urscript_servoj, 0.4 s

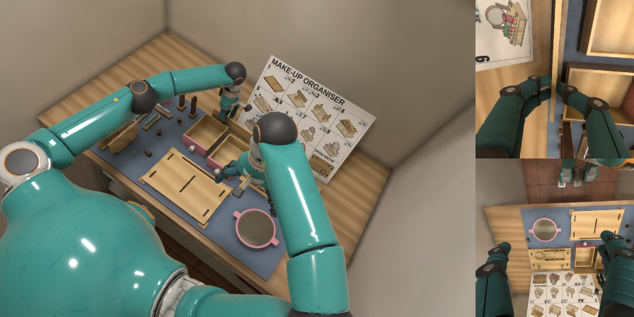R joints 23 146 35 110 -28 91 136, 311 -204 363, 0 0 -100, 0 100 0, 126, tips 0 -75 146, 12 74 147, -12 74 147. L joints 112 22 -76 32 -90 87 -146, 674 53 80, 7 0 -100, -100 1 -7, 0, tips 0 8 145, 12 -9 146, -12 -9 146. Torso joints 421. Base. Camera -35 -266 1020, 52 17 -84, 54 -82 17
servoj([0.3934, 2.5547, 0.6111, 1.9270, -0.4859, 1.5939, 2.3806]) # right
rq_move(0) # right
set_thumb([0.000, -0.075, 0.146]) # right
set_index([0.012, 0.074, 0.147]) # right
set_middle([-0.012, 0.074, 0.147]) # right
servoj([1.9567, 0.3793, -1.3327, 0.5582, -1.5695, 1.5106, -2.5534]) # left
rq_move(255) # left
set_thumb([0.000, 0.008, 0.145]) # left
set_index([0.012, -0.009, 0.146]) # left
set_middle([-0.012, -0.009, 0.146]) # left
set_torso([0.421])
set_base([0.000, 0.000, 0.0000])

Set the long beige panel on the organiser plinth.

servoj([2.0057, 0.3850, -1.3225, 0.5399, -1.5556, 1.5598, -2.5652]) # left
set_thumb([0.000, -0.020, 0.126]) # left
set_index([0.012, 0.013, 0.134]) # left
set_middle([-0.012, 0.013, 0.134]) # left
